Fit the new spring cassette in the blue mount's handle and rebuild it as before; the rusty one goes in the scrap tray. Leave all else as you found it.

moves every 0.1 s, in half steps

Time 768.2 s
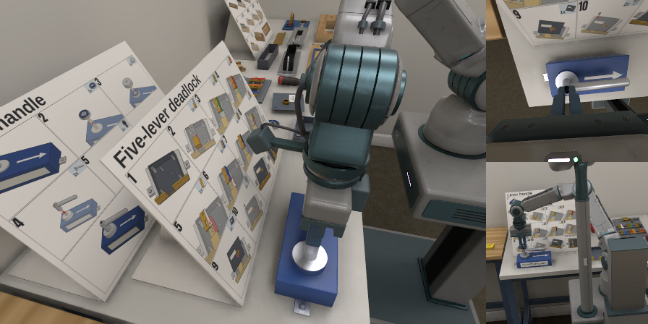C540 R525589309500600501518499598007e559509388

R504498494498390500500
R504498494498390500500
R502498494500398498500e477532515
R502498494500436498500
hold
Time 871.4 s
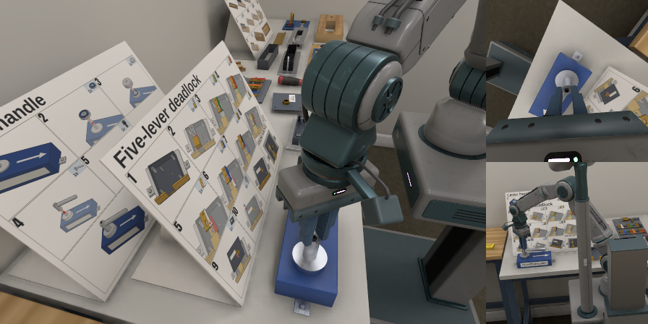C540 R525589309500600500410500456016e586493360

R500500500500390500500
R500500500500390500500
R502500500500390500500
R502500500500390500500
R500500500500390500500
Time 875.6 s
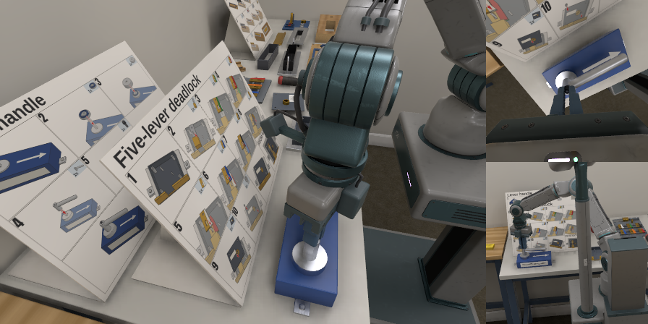C540 R525589309500600500572500569007e567501381

R502500498500610500500
R502500498498610500500
R500500498498610500500
R500500498500610500500e517490481
R500500498500610500500
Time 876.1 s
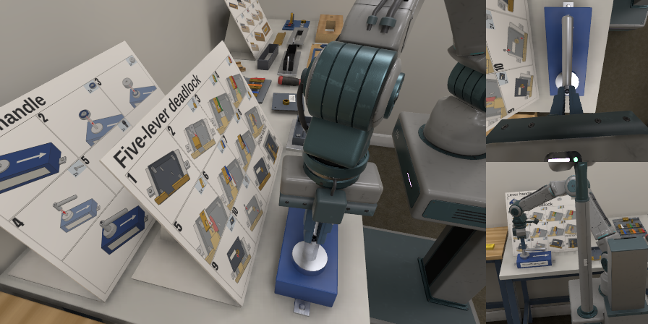C540 R525589309500600500596500473007e573497375

R500500498498610500500
R500500498498610500500
R498500498500610500500
R498502500500610500500
R498502500498610502500
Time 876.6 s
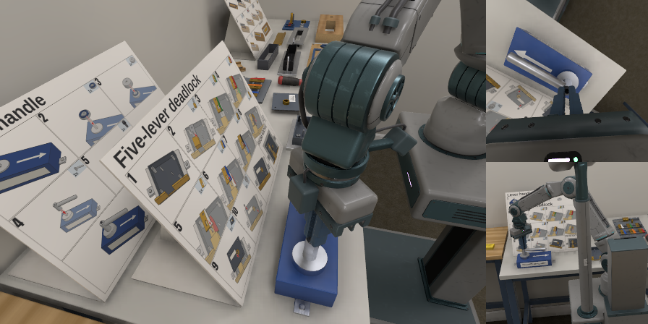C540 R525589309500600500526500403007e578495369

R498502500500610502500
R498502500500610500500
R498502502500610500500
R498502502500610500500
R498502502500610500500
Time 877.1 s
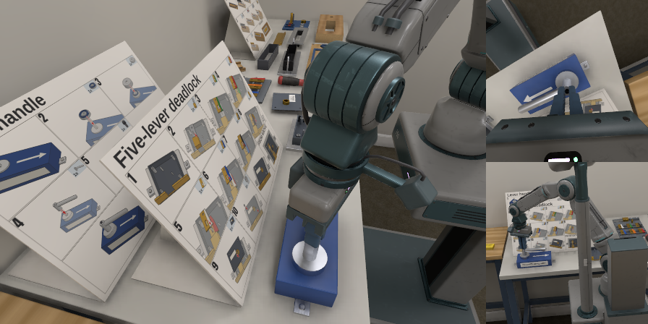C540 R525589308501600500430500428007e584493363

R498502502500610500500
R498502504500610502500
R498502504500610502500
R500502504500602500500
R500502504502564500500
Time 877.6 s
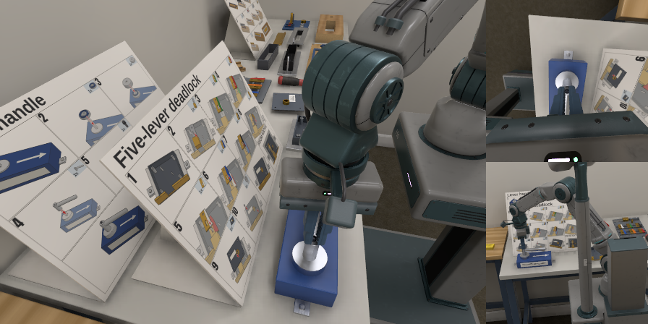C540 R525589308500600499401500517007e589493357

R500502504502524500500
hold
hold
R500500502500500500500
hold
hold
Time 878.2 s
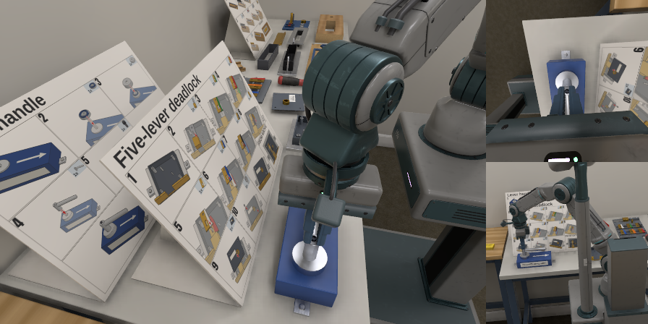C540 R525589308500600499403500522007e589493357

hold
R500500500500500500500
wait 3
R500500502500500500510
R500500502500500500509
hold
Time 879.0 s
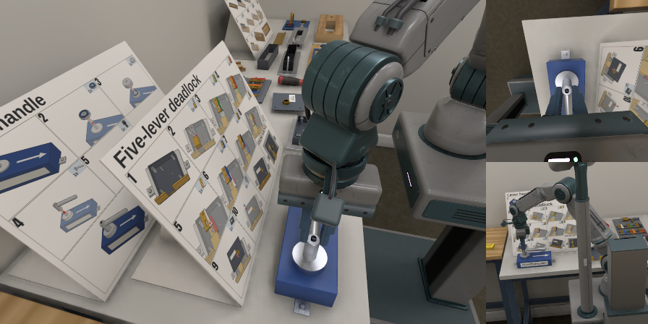C540 R525589309500600499403500523016e589493357

R500500500502468500500
R500500502502422500500
R500500504500396500500
R500500502500390500500
R500500500500390500500
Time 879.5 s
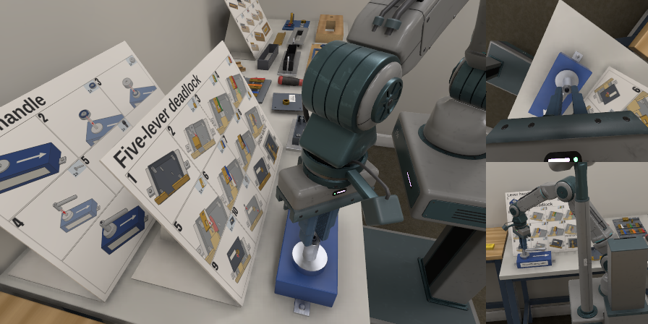C540 R525589309500600500410500456016e586493360

R500500498500390500500
R500500500500390500500
R502500500500390500500
R500500500502390500500
R500500500502390500500
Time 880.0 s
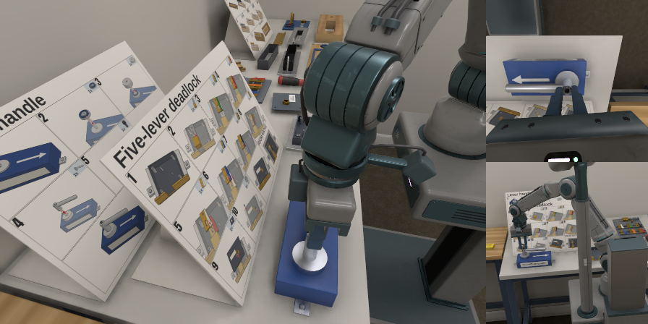C540 R525590309500600500492500400016e581494366

R500500500500390500500
R500500502500390500500
R500498500500390500500
R502500500502390500500
R500500500502390500500
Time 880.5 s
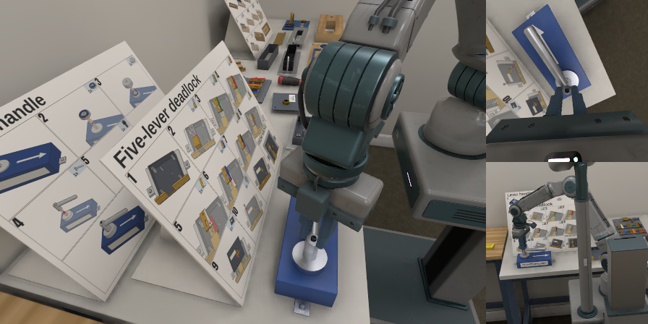C540 R525589309500600500582500442016e576495372

R500500500500390500500
R500500500500390500500
R500500500502390500500e473516527
R500500500500390500500
R500500500500390500500
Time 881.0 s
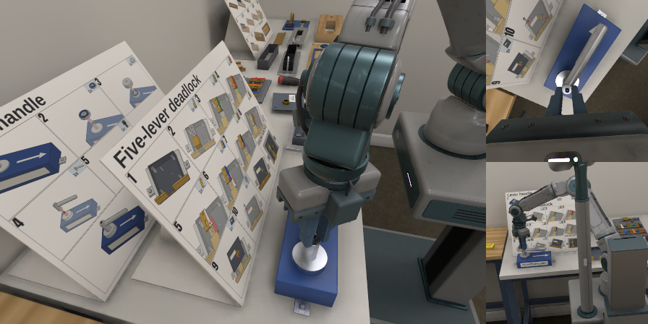C540 R525590309500600500591500541016e570499378

R502500500500390500500
R500500500500390500500
R498500502500390500500
R500500500500390502500
R502500498500420502500
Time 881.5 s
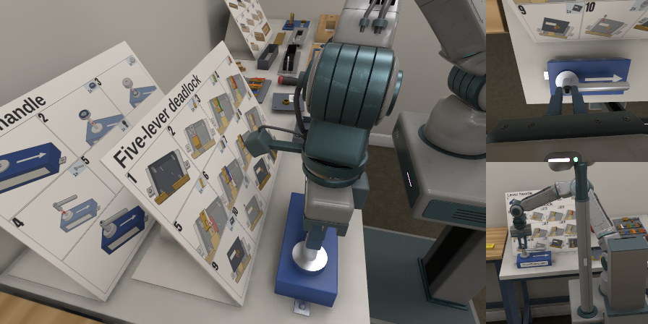C540 R525590309500600500511500599016e564504384

R500500500500464500500
hold
R500500500500500500484
hold
hold
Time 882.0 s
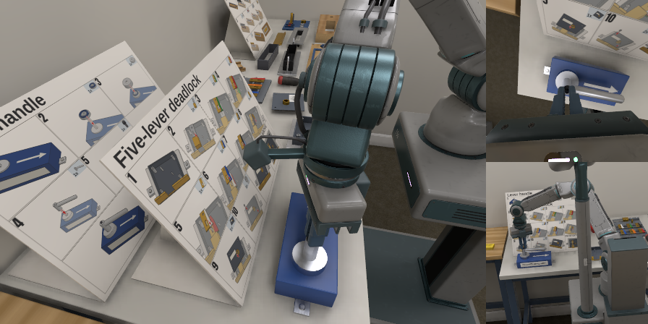C540 R525590309500600500495500600007e563505385

hold
hold
hold
R500500500500546500500
R500500500500592500500
R500500500500608500500
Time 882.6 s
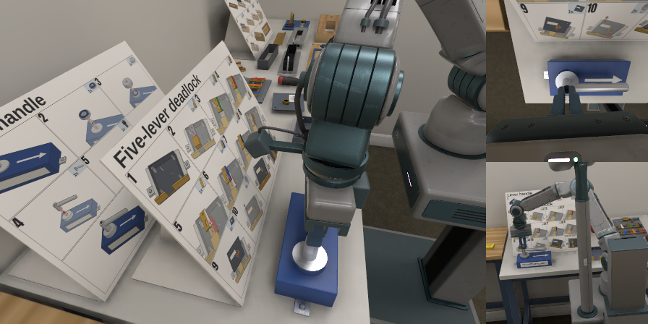C540 R525590309500600500529500596007e565503383

R500500500500610500500
R500500500498610500500e521484481
R500500500498610500500
R500500500500610500500
R500500500500610500500
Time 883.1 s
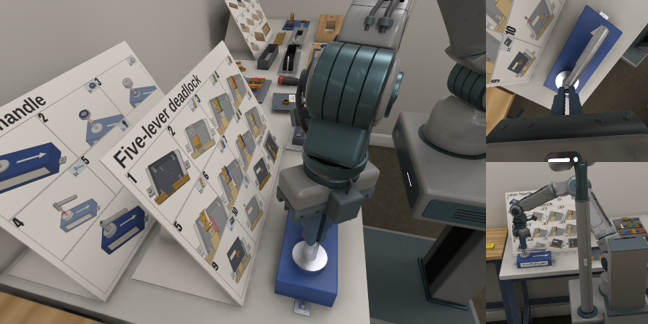C540 R525589309500600500597500525006e571498377

R500500500500610500500
R500500500500610500500
R500500500500610500500
R500500500498610500500
R500502500498610500500
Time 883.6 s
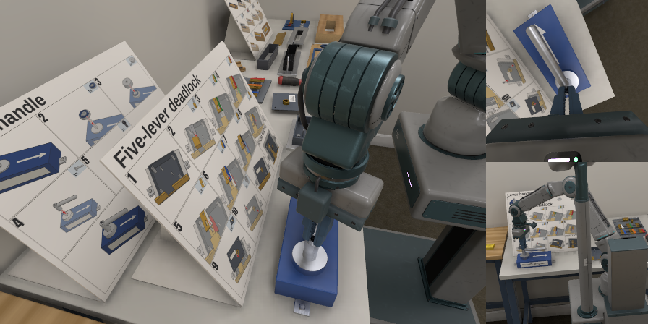C540 R525589309500600500571500429006e577495371

R500502500500606500500
R500500500500580500500
R500500500500460500500
hold
hold
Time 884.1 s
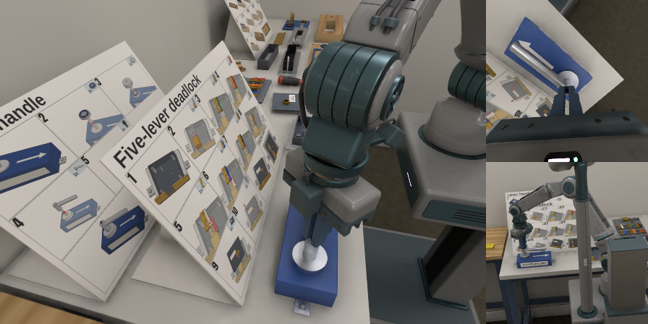C540 R525589309500600500553500415006e579494369

hold
hold
R500500500500540500500
R500500500500580500500
R500500500500594500500
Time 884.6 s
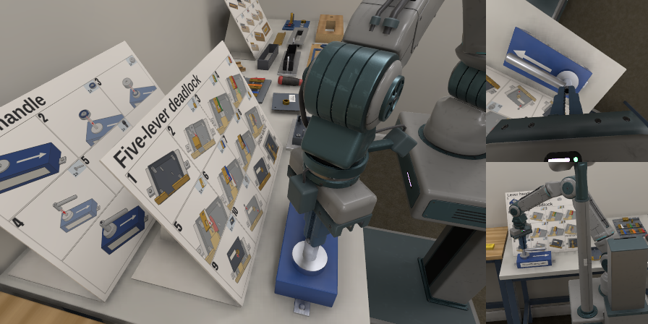C540 R525589309500600500526500404006e580494367

R500500500498596500500
R500500500498596500500
R500500502500596500500
R500500502500596500500
R500500502500590500500
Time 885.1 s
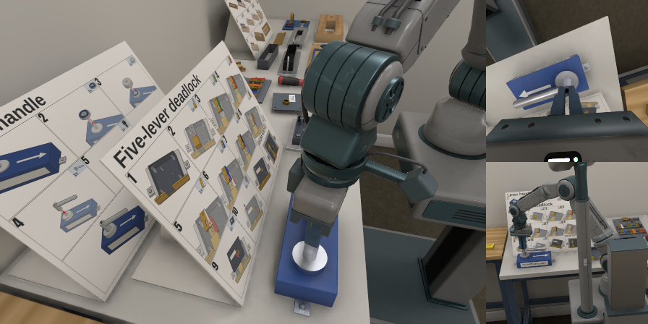C540 R525589309500600500441500419007e585493362

R500500502500558500500
hold
hold
hold
R500500500500500500517
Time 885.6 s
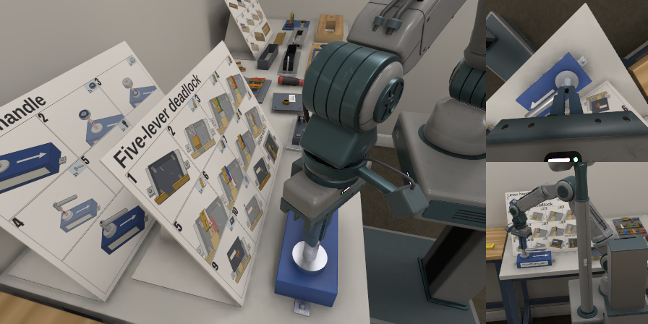C540 R525589309500600500423500436007e586493361

hold
hold
hold
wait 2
R500486502
R500468502500500500540
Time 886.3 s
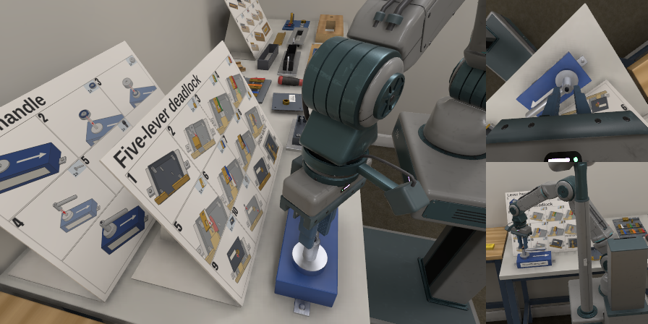C540 R525587309500600500423500436024e586493361

R500446500500500500540
R500434500500500500540
R500430500500500500540
R500434500500500500540
R500448500
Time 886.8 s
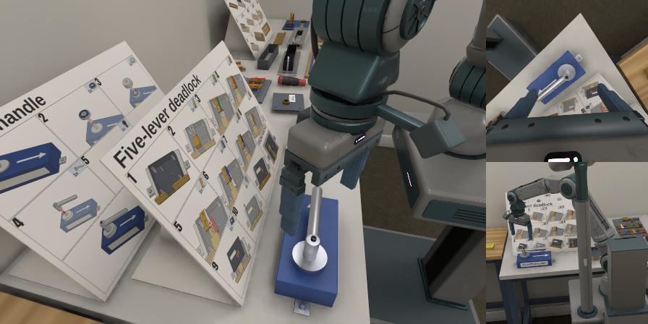C540 R525570309500600499423499436109e590489364

R500464500
R500482500
hold
hold
hold
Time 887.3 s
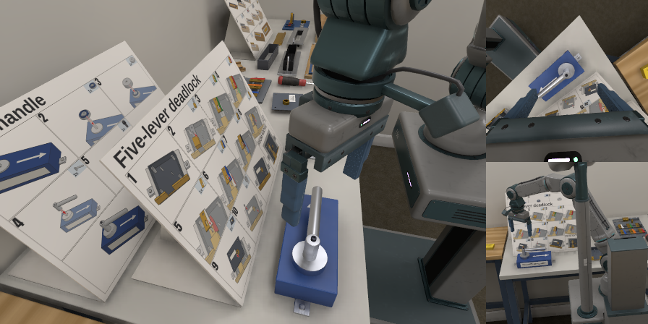C540 R525567309500600499423500436109e591488364

hold
hold
hold
hold
hold
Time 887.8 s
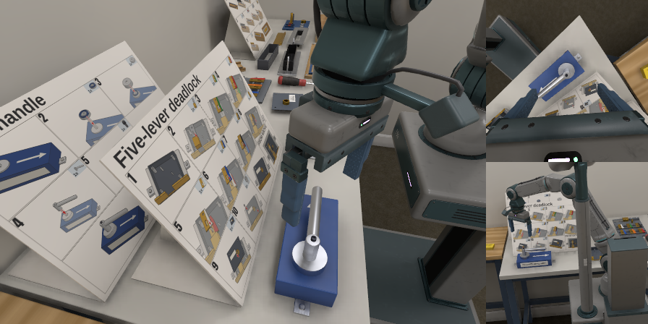C540 R525567309500600499423500436109e591488364

done
